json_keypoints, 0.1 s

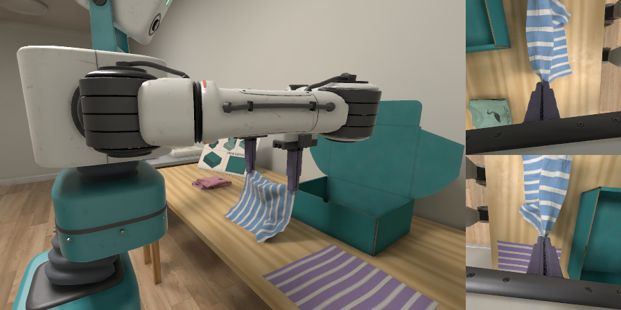R 509 -86 175, 0 0 -100, 100 -3 0, 2. L 517 138 177, 0 0 -100, -100 -8 0, 2. Base. Camera 3 -558 405, 52 83 -20, 85 -53 0
{"right": {"points": [509.7, -86.3, 294.8, 498.2, -85.7, 174.9, 520.5, -86.2, 174.8]}, "left": {"points": [517.0, 138.5, 297.0, 505.4, 137.2, 177.0, 527.7, 139.0, 177.0]}, "base": [0.0, 0.0, 0.000]}

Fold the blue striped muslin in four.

{"right": {"points": [533.4, -90.5, 320.8, 521.0, -91.2, 200.8, 546.0, -91.2, 200.8]}, "left": {"points": [533.4, 133.6, 323.0, 521.3, 132.9, 202.9, 546.6, 134.2, 203.0]}, "base": [-0.1, 0.0, 0.000]}
